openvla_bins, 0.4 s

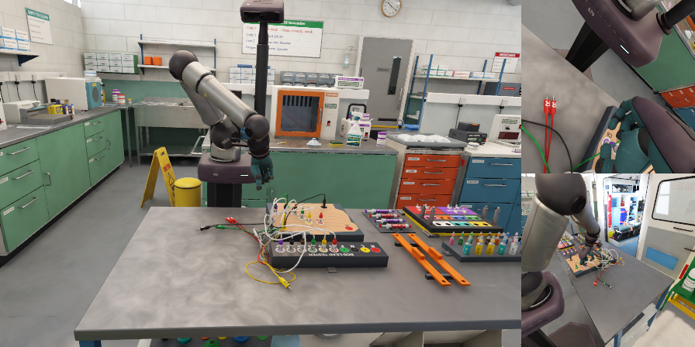R -4 61 1081, 11 99 4, 0 -4 100, 12, tips 17 28 106, 17 66 108, 6 43 74, -10 40 66, -21 39 60. Base. Camera 506, 5 -95 -30

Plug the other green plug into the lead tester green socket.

50 153 109 155 63 178 32 128 128 128 128 128 128 128 128 128 128 128 128 128 128 128 128 128 128
